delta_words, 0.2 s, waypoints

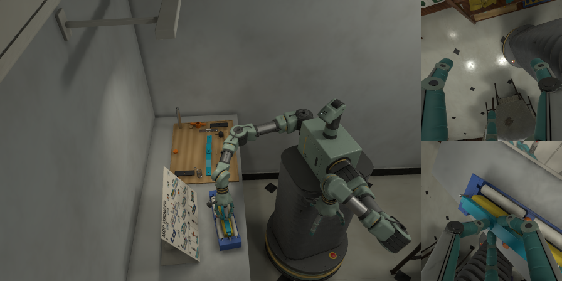R -9 1519 954, 7 90 -42, -15 43 89, 18, tips 0 -12 143, 18 10 146, -16 9 145. L 402 1295 788, 0 100 0, -29 0 96, 142, tips 0 82 147, 71 -41 147, -71 -41 147. Base. Camera 1624, -4 71 71, 100 6 0

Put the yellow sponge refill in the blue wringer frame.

R down 19 tipaway 0 close 15t500503498i477495488m522496488 B500500500
